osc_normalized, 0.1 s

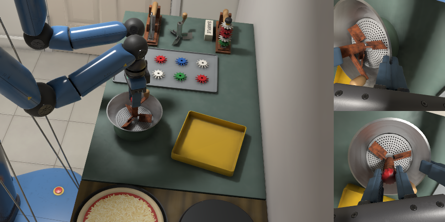R 436 101 131, 0 0 -100, -44 90 0, 27. L 418 191 77, 11 -50 -86, -18 84 -51, 4. Base. Camera 622 -952 1217, -5 69 -73, 99 14 6

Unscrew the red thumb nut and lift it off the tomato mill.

[0.004, -0.004, 0.000, -0.001, 0.007, 0.334, 0.55, 0.000, 0.000, 0.000, 0.000, 0.000, 0.000, 0.99, 0.000, 0.000, 0.000]
